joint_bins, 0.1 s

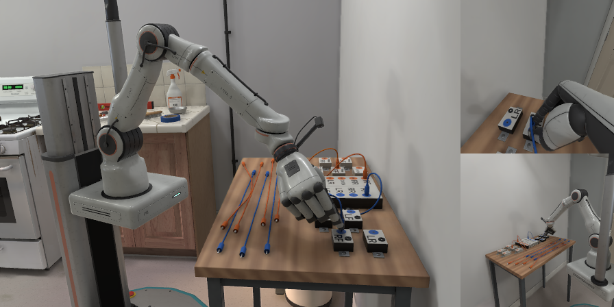R joints -5 26 105 -85 33 141, 783 -25 915, 52 18 -83, 35 -94 1, 0, tips 21 54 177, 23 80 178, 9 64 89, -14 61 79, -31 60 72. Torso joints 468. Base. Camera 1008 -888 1347, -49 83 -28, 87 50 -6

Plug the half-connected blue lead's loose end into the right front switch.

128 128 128 127 128 129 0 128 128 128 128 128 128 128 128 128 128 128 128 128 128 128 128 128 128 128
